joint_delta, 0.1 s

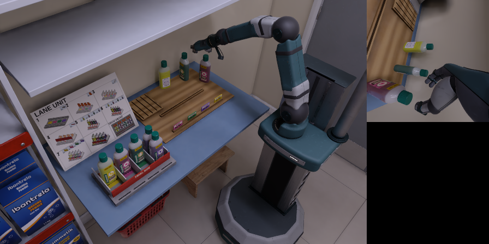R joints 95 19 107 3 -60, -15 -613 1092, -56 -39 -73, 63 -77 -7, 52, tips 15 13 124, 21 80 125, 4 80 125. Torso joints 647. Base. Camera 1033 350 2022, -47 -50 -72, -73 68 1

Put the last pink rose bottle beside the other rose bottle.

R523508536406503501t500500500 B500500500
